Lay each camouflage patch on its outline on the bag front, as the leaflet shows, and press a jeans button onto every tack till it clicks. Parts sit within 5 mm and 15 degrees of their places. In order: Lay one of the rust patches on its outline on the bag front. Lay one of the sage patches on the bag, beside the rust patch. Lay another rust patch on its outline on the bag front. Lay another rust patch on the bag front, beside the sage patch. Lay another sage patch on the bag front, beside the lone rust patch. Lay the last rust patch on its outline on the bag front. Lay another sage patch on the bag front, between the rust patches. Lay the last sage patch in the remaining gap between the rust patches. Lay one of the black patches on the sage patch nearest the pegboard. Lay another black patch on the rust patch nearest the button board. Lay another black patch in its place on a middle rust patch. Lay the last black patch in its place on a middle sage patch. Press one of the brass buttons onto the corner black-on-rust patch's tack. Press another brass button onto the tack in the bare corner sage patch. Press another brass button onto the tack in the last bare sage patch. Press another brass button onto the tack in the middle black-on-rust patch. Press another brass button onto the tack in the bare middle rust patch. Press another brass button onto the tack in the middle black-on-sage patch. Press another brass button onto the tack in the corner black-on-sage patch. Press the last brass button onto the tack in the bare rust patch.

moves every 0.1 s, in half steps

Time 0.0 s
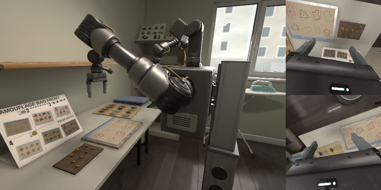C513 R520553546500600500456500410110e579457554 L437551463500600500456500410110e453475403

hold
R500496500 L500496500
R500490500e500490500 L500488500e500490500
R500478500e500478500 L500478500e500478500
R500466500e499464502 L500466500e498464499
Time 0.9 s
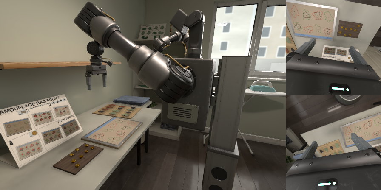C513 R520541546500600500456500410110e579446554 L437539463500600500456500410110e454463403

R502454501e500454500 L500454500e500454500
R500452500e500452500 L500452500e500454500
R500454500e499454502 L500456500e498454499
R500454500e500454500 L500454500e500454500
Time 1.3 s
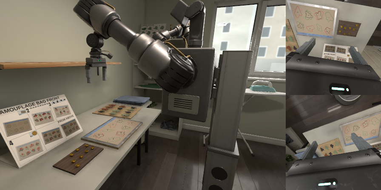C513 R520532546500600500456500410110e579437554 L437530463500600500456500410110e454454403

R500454500e500454500 L501454498e500454500
R500454500e500454500 L501452498e500454500
R500452500e500454500 L500452500e500454500
R500456500e500454500 L500456500e500456500
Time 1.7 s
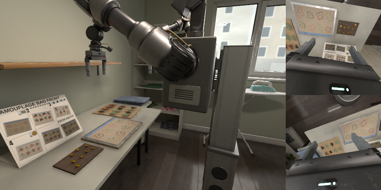C513 R520523546500600500456500410110e579428554 L437521463500600500456500410110e454445403

R500456500e500454500 L500456500e500454500
R500454500e500454500 L500456500e500454500
R501454498e500454500 L500454500e500454500
R501454498e500454500 L502454501e500454500
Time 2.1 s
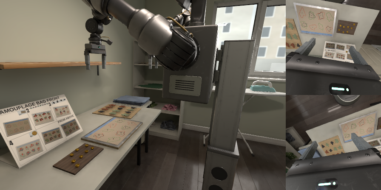C513 R520514546500600500456500410110e579419554 L437512463500600500456500410110e454436403

R500454500e500454500 L502454499e500454500
R500456500e499456502 L501456498e498456499
R500456500e499456502 L500454500e498456499
R500456500e499454502 L500456500e498456499
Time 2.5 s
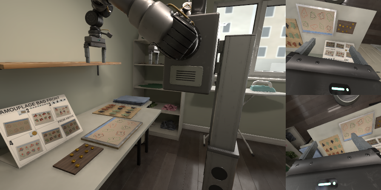C513 R520505546500600500456500410110e579410554 L437503463500600500456500410110e454428403

R500462500e497456503 L500462500e498458499
R500472500e494464505 L500472500e496466499
R501484498e497480503 L500484500e496480499
hold
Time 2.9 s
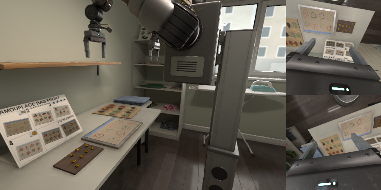C513 R520500546500600500456500410110e578403555 L437497463500600500456500410110e453421403

R500498500
hold
hold
hold
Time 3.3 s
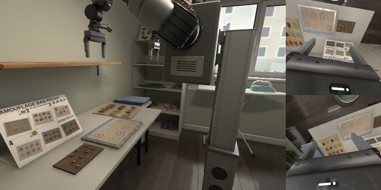C513 R520499546500600500456500410110e579403555 L437497463500600500456500410110e453421403

hold
R498500499499500502500
R496500501499498504500
R491502502496496505500
R489502503496494507500
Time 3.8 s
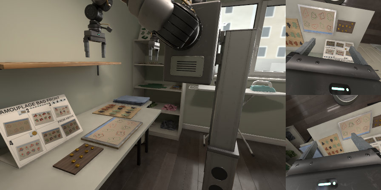C513 R519500546498600499457498410110e579404555 L437497463500600500456500410110e453421403

R486502504493494510500
R482502505492492514500
R479504508491490516500e524532532
R476504510492488519500e525538534
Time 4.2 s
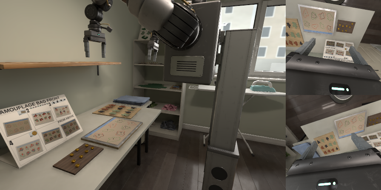C513 R516500547490599494462490408110e583408560 L437497463500600500456500410110e453421403

R471504512491488522500
R469504514491488524500
R468504518490488528500
R467502522491488531500e542560541
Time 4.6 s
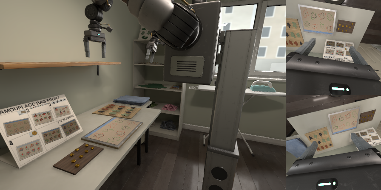C513 R510501550475596486473479406110e589416567 L437497463500600500456500410110e453421403

R465500527492490533500e546570543
R466500532494490536500e547576541
R467500536495492538500e550580535 L500500500
R467500542497494541500e553588534
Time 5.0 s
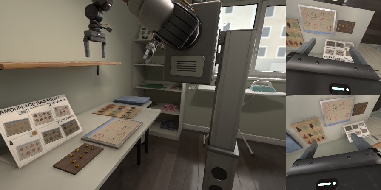C513 R503501556455587479485470406110e598430574 L437497463500600500456500410110e453421403

R469502549498496541500e554594530
R473502557500500542500e555600524
R479504565502504542500e557608519
R487508573506508543500e559616511
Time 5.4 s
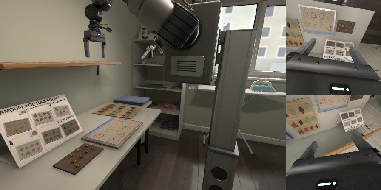C513 R498502567433571478495467406110e608450579 L437497463500600500456500410110e453421403

R494514579509510542500e560616503
R502520586511516541500
R511528593512520537500e554632487
R521538598513524533500e553630476
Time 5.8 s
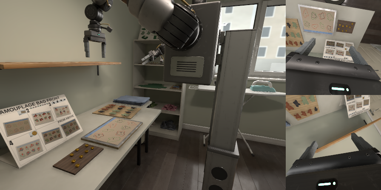C513 R498505583415551489495472404110e619473579 L437497463500600500456500410110e453421403

R535552602516530530500e552632463
R548564601516534525500
R561576599515538521500
R578604604513546512500e542634429
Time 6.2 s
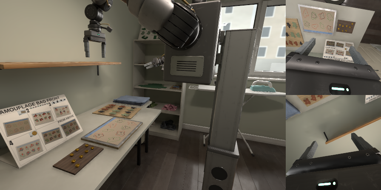C513 R506517603407535512479479404110e628498571 L437497463500600500456500410110e453421403

R603648611505562497500e536630419
R628688610490578478500
R648708593475588466500
R660700565469590462500e514554452
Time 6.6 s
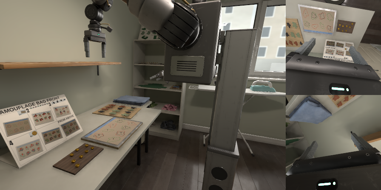C513 R530551624427546551436481425110e634519556 L437497463500600500456500410110e453421403

R674684540470592460500e510542459
R685660523476592460500e507538462
R686626512485590460500
R680592504492590462500
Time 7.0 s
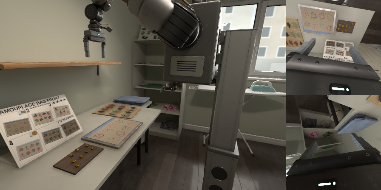C513 R564582630480568570403494478110e636528548 L437497463500600500456500410110e453421403

R671562493496590465500e482546470
R657546475493590467500e472552469
R634538454485582466500e456558471
R590530449472562469500e442558479
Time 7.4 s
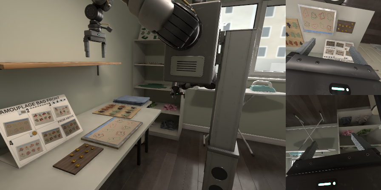C513 R595594626535571561407517534110e632538541 L437497463500600500456500410110e453421403

R536522461463532477500e431554486
R490514483462504487500
R468510497464488496500
R459508505466480501500
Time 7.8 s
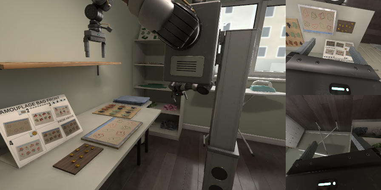C513 R597598621548578539414536535110e619547539 L437497463500600500456500410110e453421403

R456508502465476504500
R452510499467474507500
R452512494469472508500
R450514492472472509500
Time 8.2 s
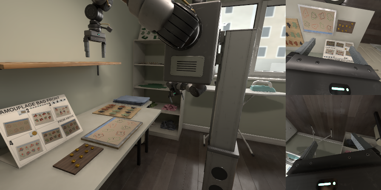C513 R588600621540588527408538511110e606552539 L437497463500600500456500410110e453421403

R448514491472470511500
R446512491473470513500
R445512488475472514500
R446512486477472514500
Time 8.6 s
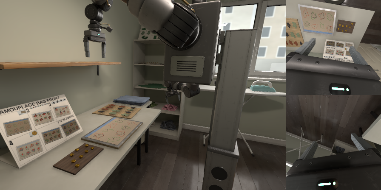C513 R578603619528594518406530486110e594554539 L437497463500600500456500410110e453421403

R446510486479472515500
R448508487483472514500
R450508485485474514500
R454506487486476513500
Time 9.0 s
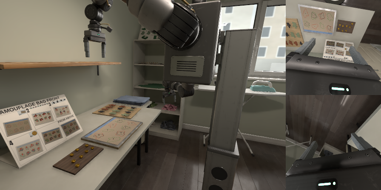C513 R568605616516598510408519466110e584555538 L437497463500600500456500410110e453421403

R454504487488476513500
R456504487490478514500
R462502489490480512500
R465502490493484510500
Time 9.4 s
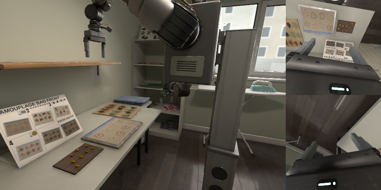C513 R559606613506600504413507451110e577555538 L437497463500600500456500410110e453421403

R471502492493486508500
R477500493496488507500
R481500494496490505500
R485500496499494504500
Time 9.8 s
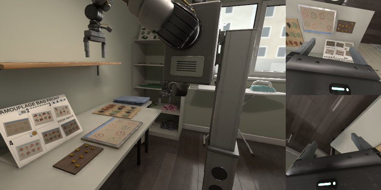C513 R554606612501600501418502443110e573554538 L437497463500600500456500410110e453421403

R490500497499496504500
hold
hold
hold
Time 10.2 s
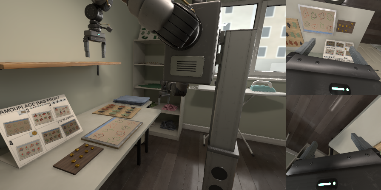C513 R553606612500600500419500442110e572554538 L437497463500600500456500410110e453421403

B504500497
B514500491
B526500483
R495504503 B537499476
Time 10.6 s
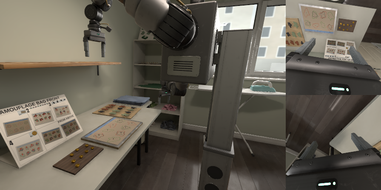C513 R554605614499600501417500444110e569554541 L434496467499600500454500411110e448421408

R494506505 B547499469
R499504504 L493504508 B555498465
B561498460
B565497457
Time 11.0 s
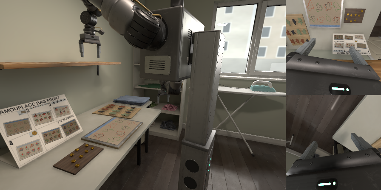C513 R553606626500600500412500453110e562554551 L418497493500600500445500417110e427421432

B568497456
B566497458
B564498460
B561498461
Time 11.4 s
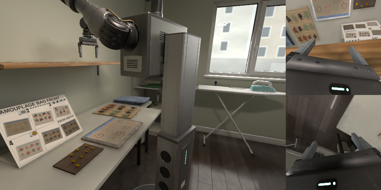C513 R554606641500600500407500464110e554554565 L404497527500600500435500424110e405421464

B554498465
B545498470
B534499478
R503498497500500500500 B523499486
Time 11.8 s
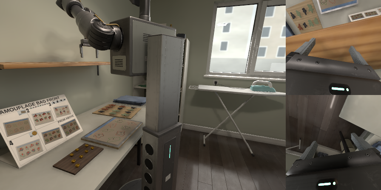C513 R557606651500600500404500473110e549554575 L396498552500600499428500431110e392421489

R499496496 L503496488 B512500494
L503496488 B503500502
B499500512
B499500523
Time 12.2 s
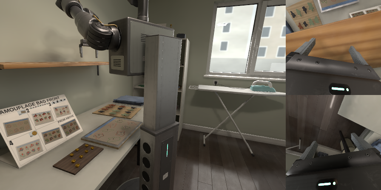C513 R554606653500600500404500473110e547554578 L394497552500600500428500430110e390421490

L498500499 B500500535
R495500503 L494502500 B500500545
R494500500 B500500555
B500500563
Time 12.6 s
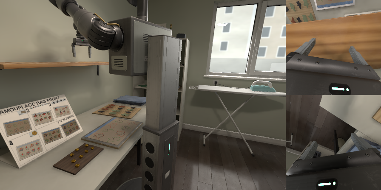C513 R530606658500600500408500461110e533554582 L385497537500600499438500422110e388421475

R499498498 L500498494 B500500571
B500500574
R498498499 B500500578
B500500581
